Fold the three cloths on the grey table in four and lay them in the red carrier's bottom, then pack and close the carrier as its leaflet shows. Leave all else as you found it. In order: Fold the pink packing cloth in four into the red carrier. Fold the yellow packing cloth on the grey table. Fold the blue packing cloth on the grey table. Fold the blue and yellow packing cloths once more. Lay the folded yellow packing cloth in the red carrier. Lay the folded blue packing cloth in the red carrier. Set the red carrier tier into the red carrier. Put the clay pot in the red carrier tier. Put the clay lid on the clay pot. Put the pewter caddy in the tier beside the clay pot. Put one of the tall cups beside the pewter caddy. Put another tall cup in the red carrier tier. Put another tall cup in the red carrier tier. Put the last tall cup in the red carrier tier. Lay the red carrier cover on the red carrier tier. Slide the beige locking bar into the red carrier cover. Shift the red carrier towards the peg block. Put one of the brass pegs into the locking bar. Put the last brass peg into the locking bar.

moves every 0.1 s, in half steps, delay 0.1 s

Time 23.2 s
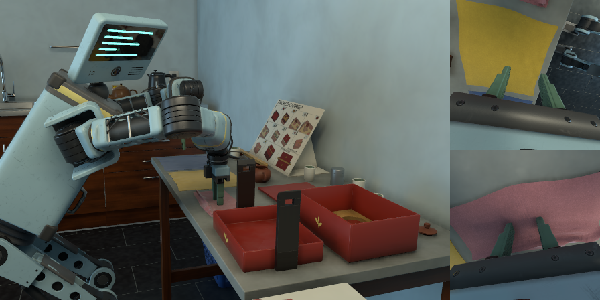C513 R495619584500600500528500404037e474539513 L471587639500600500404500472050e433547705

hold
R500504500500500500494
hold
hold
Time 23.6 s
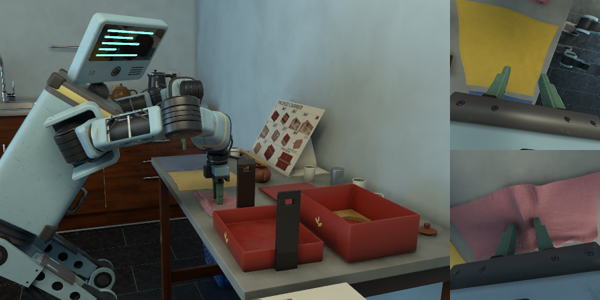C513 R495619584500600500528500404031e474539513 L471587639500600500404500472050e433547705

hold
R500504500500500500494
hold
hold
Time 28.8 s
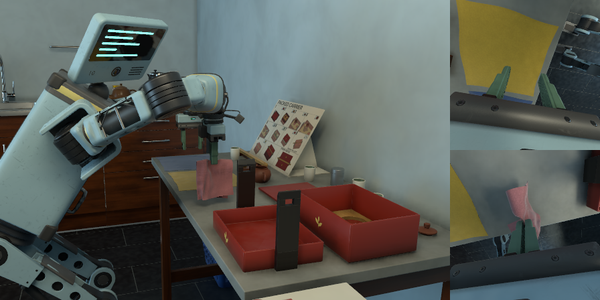C513 R492586581500600500528500404003e466525508 L471587639500600500404500472050e433547705

hold
hold
hold
hold
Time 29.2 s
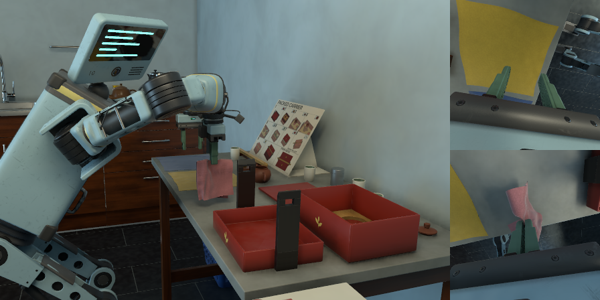C513 R492586581500600500529500404003e466525508 L471587639500600500404500472050e433547705

hold
hold
hold
hold
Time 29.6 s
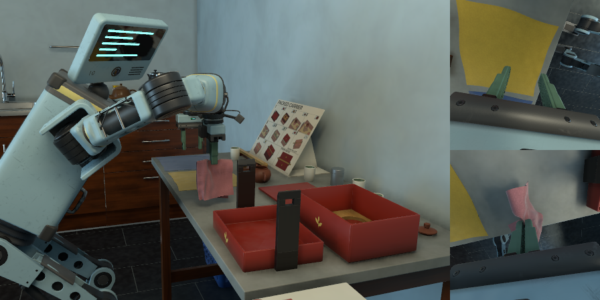C513 R492586581500600500528500404003e466525508 L471587639500600500404500472050e433547705

R500496493501506502500
R498494485501514502500
R497490476500520500500
R495486470500526500500
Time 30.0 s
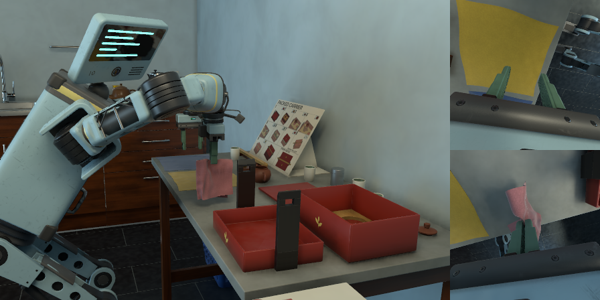C513 R492585579500600500522500402003e465525506 L471587639500600500404500472050e433547705

R493484467500530500500e484502470
R493486467500530500500
R496486467500528500500
R496486467498528501500
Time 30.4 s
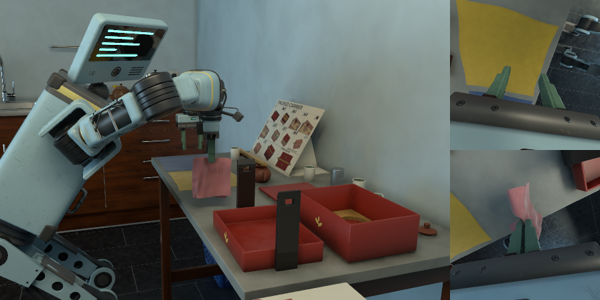C513 R490582572500600500501500400003e461525500 L471587639500600500404500472050e433547705

R493486467498530501500
R494484468500530500500
R496486467501528502500
R497488466500528500500
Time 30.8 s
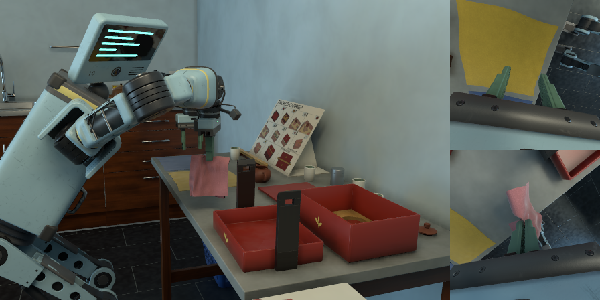C513 R489578564500600500477500403003e456524493 L471587639500600500404500472050e433547705

R497488466500528500500
R497490466500526500500
R499490465500526500500
R501492464500528500500e485514476
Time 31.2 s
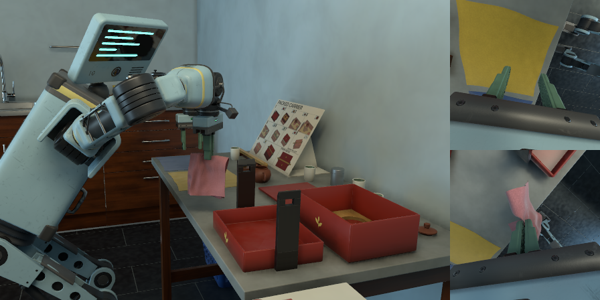C513 R489576557500600500460500408003e453525489 L471587639500600500404500472050e433547705

R503492460500530500500e484516475
R505494456498530501500e484516475
R507494455498530501500
R508496457500530500500
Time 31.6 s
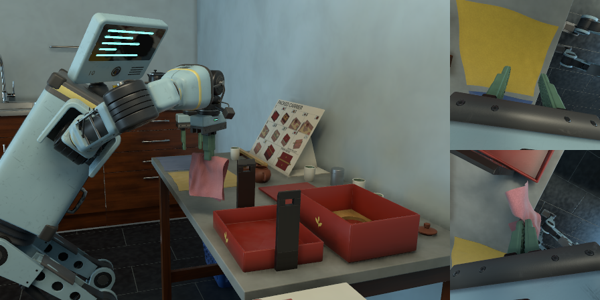C513 R490574548500600500441500420003e449528483 L471587639500600500404500472050e433547705

R510498456500530500500
R512498455500530500500
R512498455500530500500
R512500455500528500500
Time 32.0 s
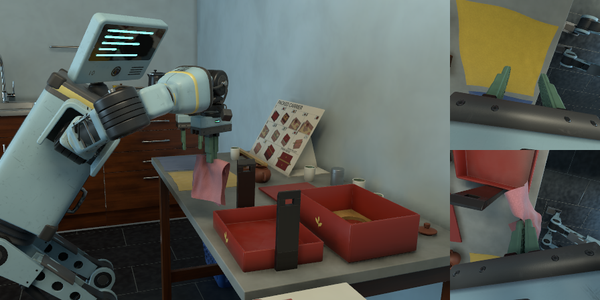C513 R492573537500600500422500437003e444532477 L471587639500600500404500472050e433547705

R513500456500526500500
R515500457500526500500
R517502459500524500500
R519504459500520500500
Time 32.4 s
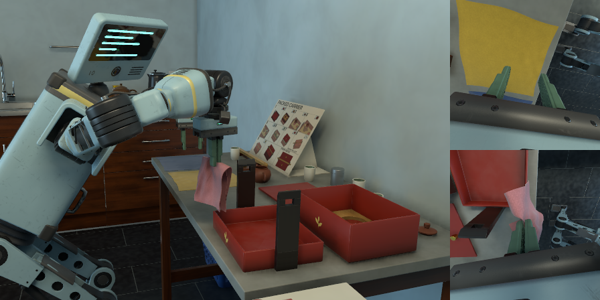C513 R495573529500600500413500451003e442535475 L471587639500600500404500472050e433547705

R526504455499518498500
R534504453499518498500
R540508451501516497500
R544510451501510497500
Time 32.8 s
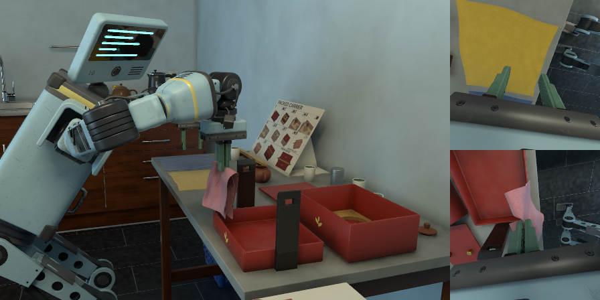C513 R501574519501600500407501464003e441537473 L471587639500600500404500472050e433547705

R548510453501508497500
R549512455500506496500e513506506
R550514456500504496500
R553514460500504496500
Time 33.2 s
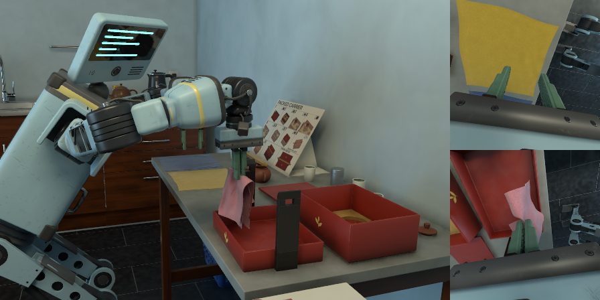C513 R511577509503600501405503469003e442539473 L471587639500600500404500472050e433546705

R554514466501504497500
R557514471500504496500
R558516475501504494500
R559518481501502494500
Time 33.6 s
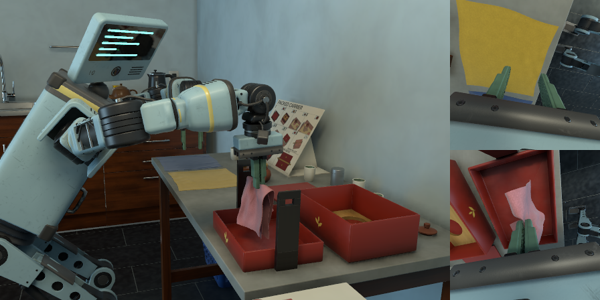C513 R524580502505600501404505471003e447537477 L471587639500600500404500472050e433546705

R562522486501500494500
R566522492500500496500
R565522494501502494500
R563520495500502493500
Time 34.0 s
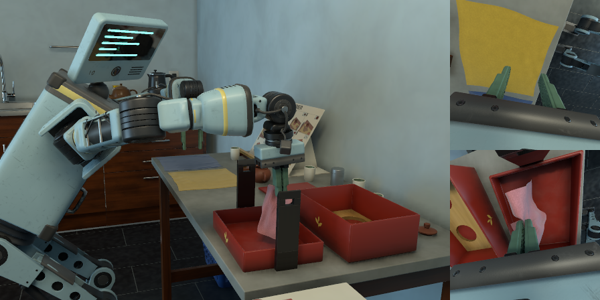C513 R537585500508600503405509472003e455536485 L471587639500600500404500472050e433546705

R551516494
R536512496500500496500
R521506499
hold
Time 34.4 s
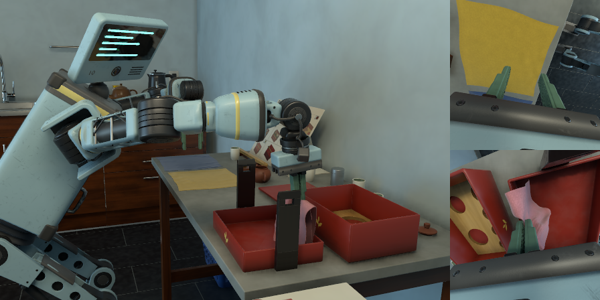C513 R547589499512599503405512472003e463538493 L471587639500600500404500472050e433546705

hold
hold
hold
hold
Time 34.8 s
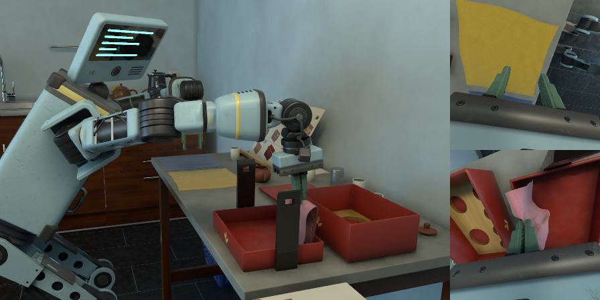C513 R547588499512599503405512472003e463538494 L471587639500600500404500472050e433546705

hold
hold
hold
hold
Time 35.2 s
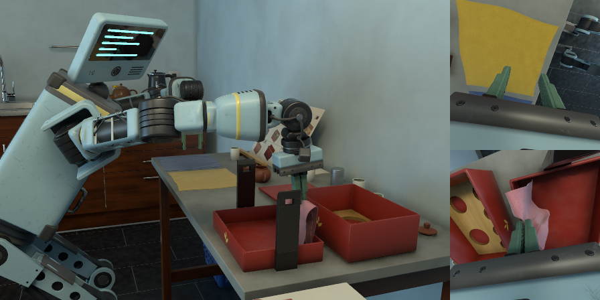C513 R547588499512599503405512472003e463538494 L471587639500600500404500472050e433546705

hold
hold
hold
hold
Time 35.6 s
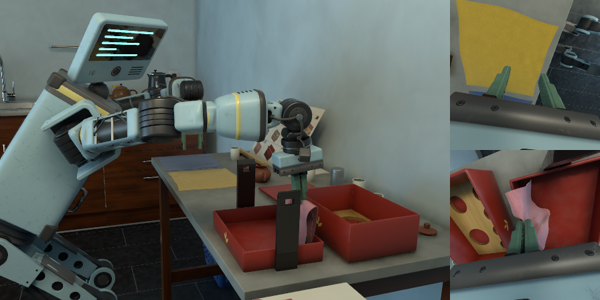C513 R547588499512599503405512472003e463538494 L471587639500600500404500472050e433546705

hold
hold
hold
R506502501502500499500
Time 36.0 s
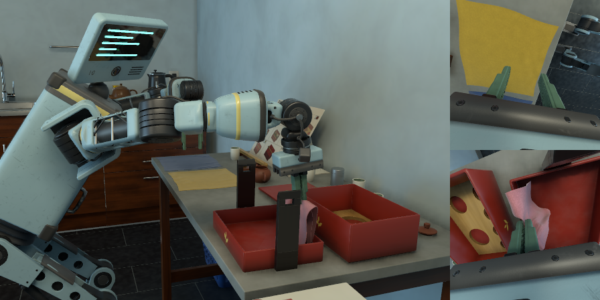C513 R547588499512599503405512472003e463538494 L471587639500600500404500472050e433546705

R514504503502500496500
R520506506503500493500
R527506509504500491500
R526508507502500489500
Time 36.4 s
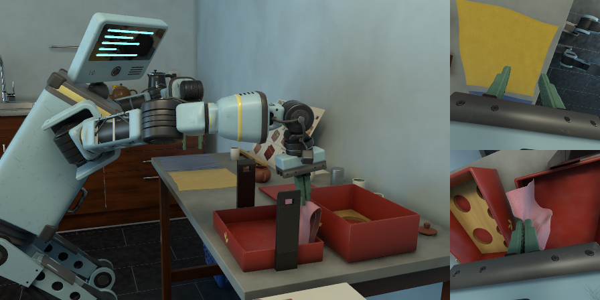C513 R551589500515599505405516472003e464539495 L471587639500600500404500472050e433546705

R520512506501500490500
R504516500500500493500
R491518496501500494500
R482514495502500496500
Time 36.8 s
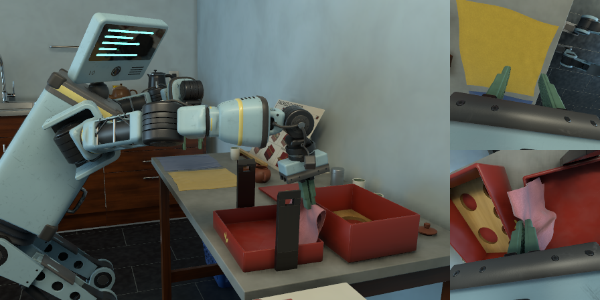C513 R553593500521598506407522472003e463540493 L471587639500600500404500472050e433546705

R478508495503500498500
R475506494503500498500
R472504494
R472506494501500497500
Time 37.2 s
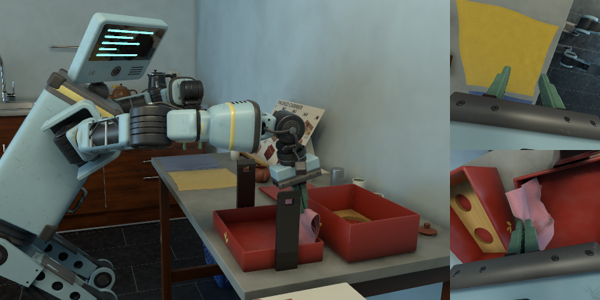C513 R548594499523597507407524473003e458541486 L471587639500600500404500472050e433546705

R474506493501500497500
R474506493502500496500
R474508493502500496500
R474512493502500496500
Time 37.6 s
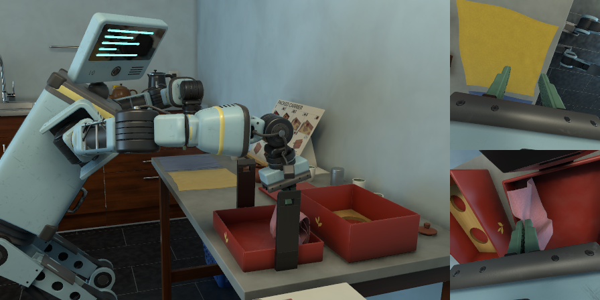C513 R543595497526596508408527473003e453542481 L471587639500600500404500472050e433546705

R475514494501500494500
R477514493501500494500
R477512493501500494500
R477514493502500496500
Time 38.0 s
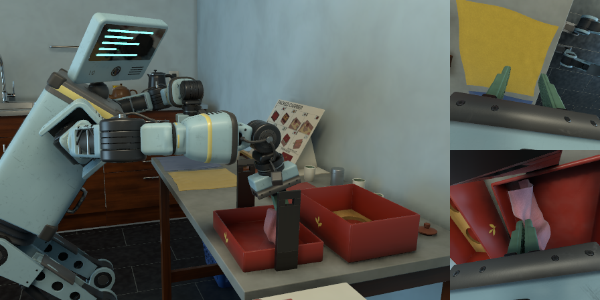C513 R537599496530595509409531473003e445546473 L471587639500600500404500472050e433546705

R478516495502500496500
R478518495501500494500
R480518494501500494500
R480518494502500496500
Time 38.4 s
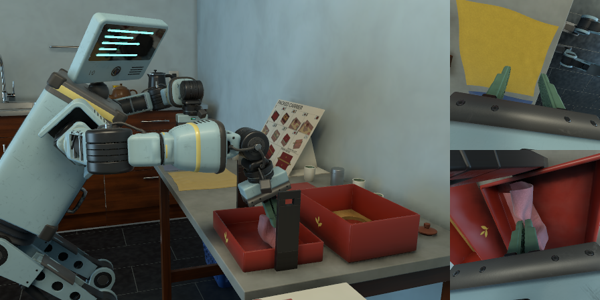C513 R532602494533594509410534473003e440550470 L471587639500600500404500472050e433546705

R481520496502500496500
R480520494501500494500
R480520494501500494500
R481520496502500496500
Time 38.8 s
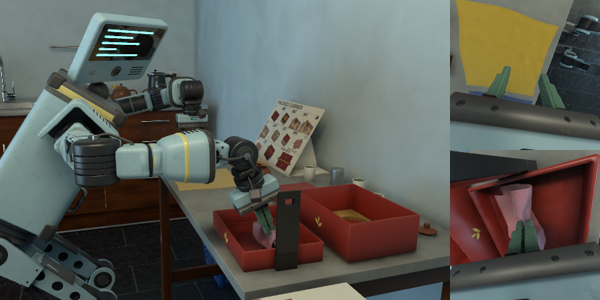C513 R528606493536593511411538474003e434555466 L471587639500600500404500472050e433546705

R481520496502500496500
R481520496501500494500
R481520496501500494500
R482520495
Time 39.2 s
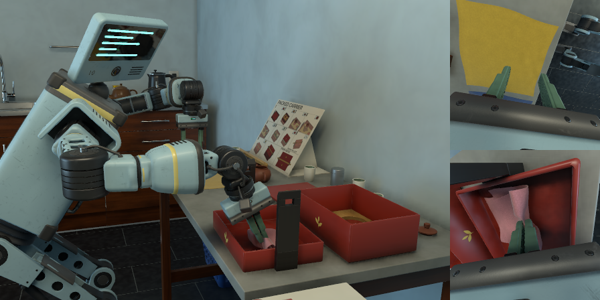C513 R524610492539591512413541474003e429561463 L471587639500600500404500472050e433546705

R482520495501500497500
R485516495501500497500
R488512496502500496500
R494506499501500497500
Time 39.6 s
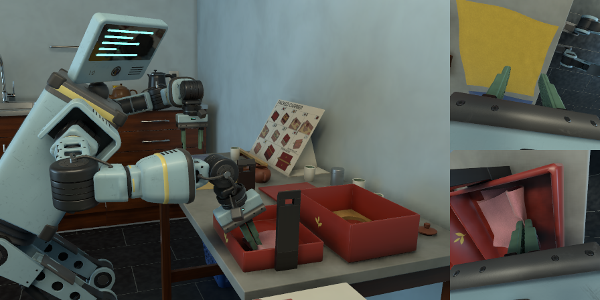C513 R520614491541590512413543474003e424566462 L471587639500600500404500472050e433546705

hold
hold
hold
R500500500500500500510
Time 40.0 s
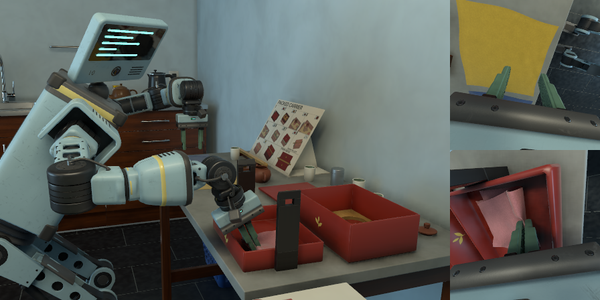C513 R520614491542590512414544474003e422567461 L471587639500600500404500472050e433546705

R500500500500500500507
R500500500500500500505
hold
hold
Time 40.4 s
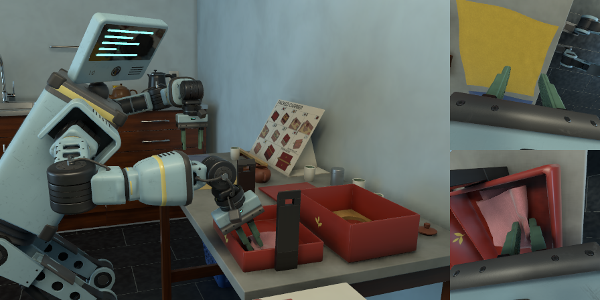C513 R520615491542590512414544474018e422567461 L471587639500600500404500472050e433546705

hold
hold
hold
R497494499501500502500
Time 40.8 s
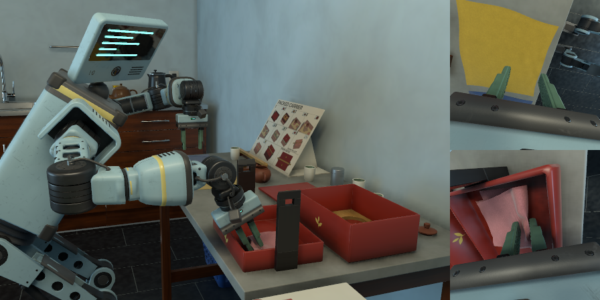C513 R520615491542590512414544474018e422567461 L471587639500600500404500472050e433546705

R494486499499500503500
R493478497497500507500
R492474498496500509500
R493466500497500514500
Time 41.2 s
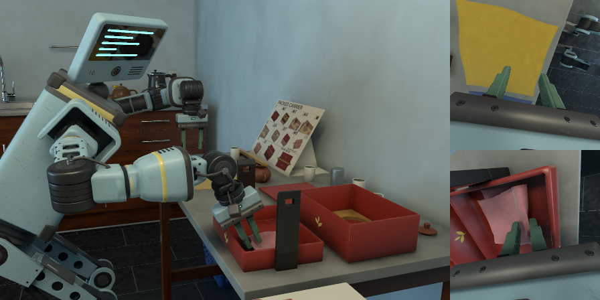C513 R518610490538592511412539474018e423566462 L471587639500600500404500472050e433546705

R494460502495500518500
R494456506492500521500
R493454507493498523503
R492450510492492521500
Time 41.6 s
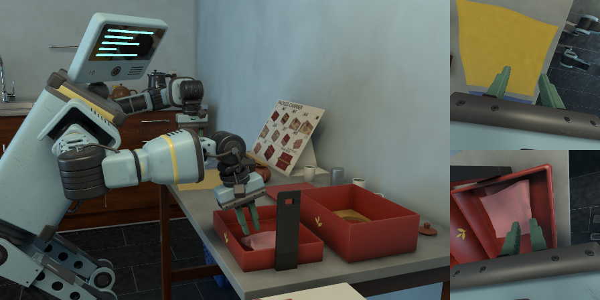C513 R517602491526596507408527472018e428560463 L471587639500600500404500472050e433546705

R492452510493486519504
R490456511494482513500
R489460512495478510504e518484510
R489458512494474509500
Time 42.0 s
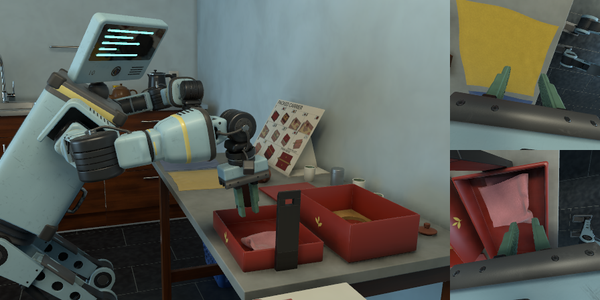C513 R515592493513599505409514461029e435552466 L471587639500600500404500472050e433546705

R489460512494474509505
R490458514495474508500
R487460513495472508504
R487458513495472508500
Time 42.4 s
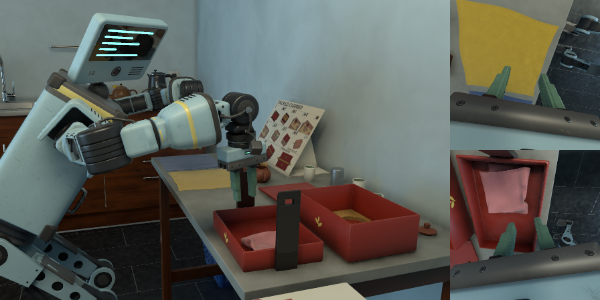C513 R513583496506600503418507443038e438548469 L471587639500600500404500472050e433547705

R489460512495474508500
R490468511495478508500
R493478507496484505500
R497488502499492503500
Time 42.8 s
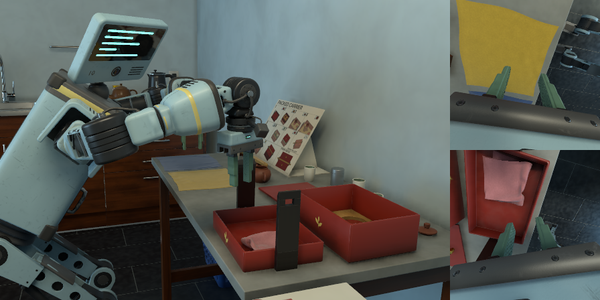C513 R510575499501600500429500429038e440543471 L471587639500600500404500472050e433547705

R500496500501498502503
R500500500
hold
hold
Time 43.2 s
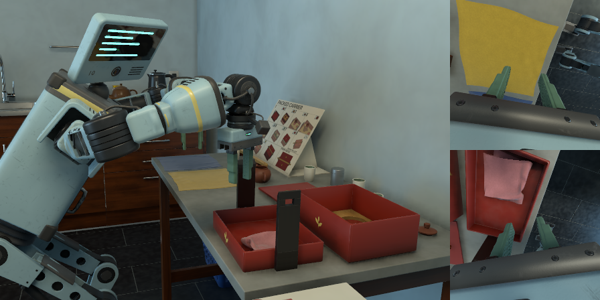C513 R510574499500600500431500428041e441542472 L471587639500600500404500472050e433547705

hold
B500501500
B499505500
B499510500
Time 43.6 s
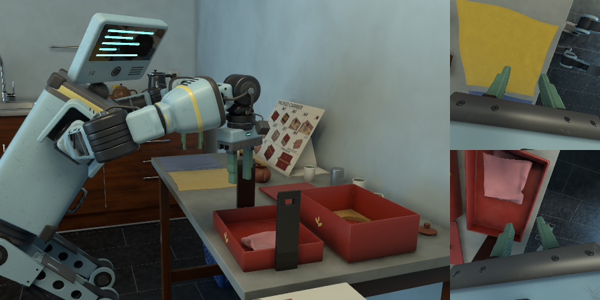C513 R510575499500600500431500428041e441542472 L471587639500600501404500472050e433547705

B498515500
B497520500
B496525500
B496529500
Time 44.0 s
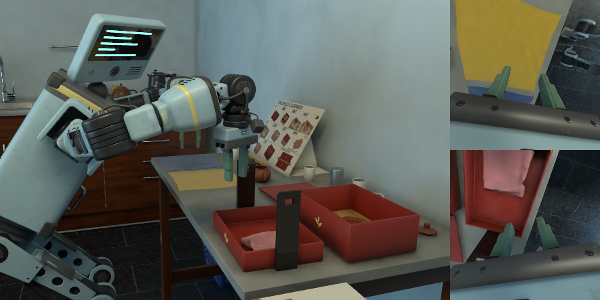C513 R506575507500600500431500428041e437542480 L467587647500600501404500472050e430547713

B496531500
B496533500
B495536500
B495537500
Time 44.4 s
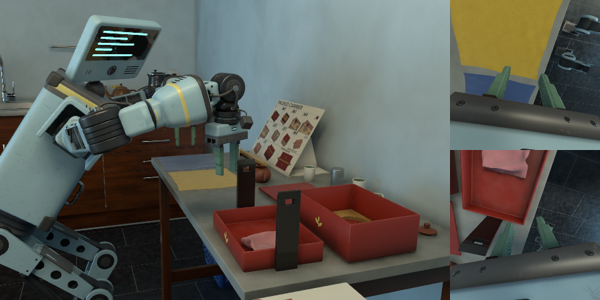C513 R501575519500600500431500428041e433542490 L462587658500600501404500472050e425547722

B495537500
B495536500
B495535500
B495533500
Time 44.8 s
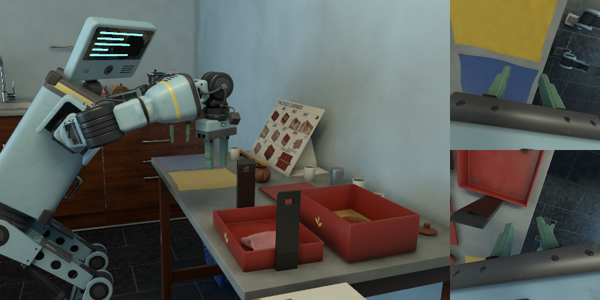C513 R495575533500600500431500428041e426542504 L456587673500600500404500472050e419547737

B496530500
B497526500
B497522500
B497518500
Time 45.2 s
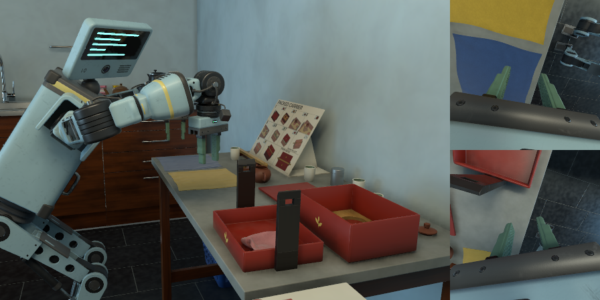C513 R489574546500600500431500428041e420542519 L450587686500600500404500472050e412547752

B498513500
B499508500
hold
hold
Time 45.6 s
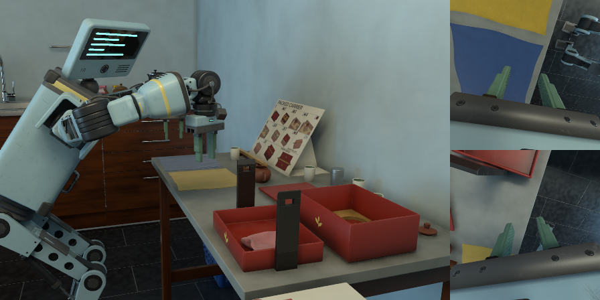C513 R487574550500600500431500428041e418542522 L448587689500600500404500472050e411547755

hold
hold
hold
hold
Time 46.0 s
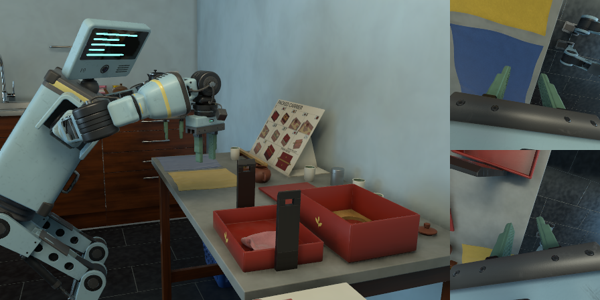C513 R487574549500600500431500428041e418542522 L448587689500600500404500472050e411547755

hold
R499500498
R497500495500498500500
R497500492500496500500
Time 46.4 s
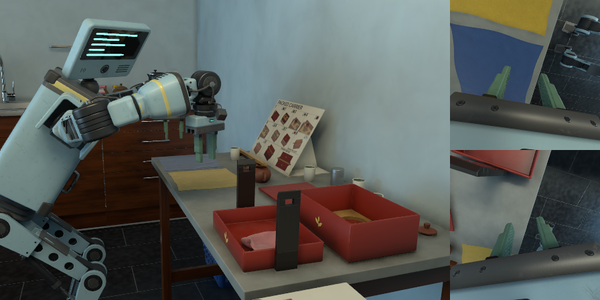C513 R487574549500600500431500428041e418543522 L448587689500600500404500472050e411547755

R496500490502494499500
R495502489501494497500e489500493
R491502486501492497500e485502491
R491502486502490499500e489500493
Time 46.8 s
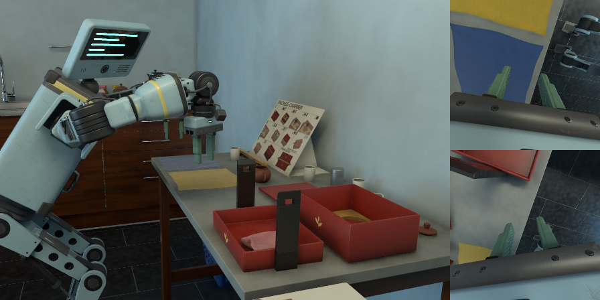C513 R486575547501600501435501424041e416543520 L448587689500600500404500472050e411547755

R490504485502490499500e487504491
R492504484501488497500e485506491
R489506483502486499500e485508491
R489508483502486499500e484514489
